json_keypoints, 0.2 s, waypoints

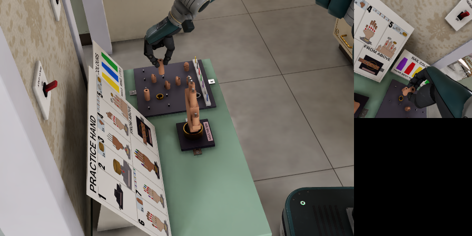R 648 -99 179, 1 -1 -100, 100 1 1, 7, tips 14 35 124, 24 57 125, 6 58 125, -10 41 57, -22 42 51. Base. Camera 527 902 905, 6 -72 -69, -100 -3 -6
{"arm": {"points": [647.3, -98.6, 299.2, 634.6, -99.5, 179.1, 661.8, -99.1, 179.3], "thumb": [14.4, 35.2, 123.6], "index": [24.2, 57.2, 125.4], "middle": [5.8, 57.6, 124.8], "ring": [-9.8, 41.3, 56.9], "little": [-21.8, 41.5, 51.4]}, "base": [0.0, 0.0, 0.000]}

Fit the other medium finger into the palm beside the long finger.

{"arm": {"points": [623.6, -68.2, 337.8, 614.1, -69.1, 217.7, 634.1, -68.7, 217.8], "thumb": [16.6, 47.7, 119.7], "index": [22.7, 50.0, 123.2], "middle": [5.5, 53.0, 122.5], "ring": [-9.8, 42.1, 56.3], "little": [-21.6, 41.9, 50.5]}, "base": [0.1, 0.0, 0.000]}
